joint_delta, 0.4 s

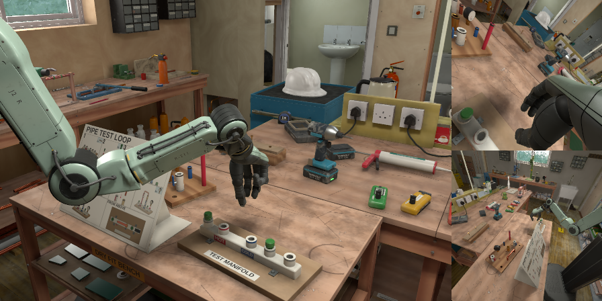R joints 55 14 96 23 -85 -47, 463 -390 1013, -5 -6 -100, 99 -10 -4, 35, tips 19 29 148, 30 84 150, 8 84 150, -13 48 80. Torso joints 834. Base. Camera -436 -675 1516, 87 33 -37, 35 -94 -2

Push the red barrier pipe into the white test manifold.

R384501526455515621501t500500500i500500500m500500500r500500500 B500500500
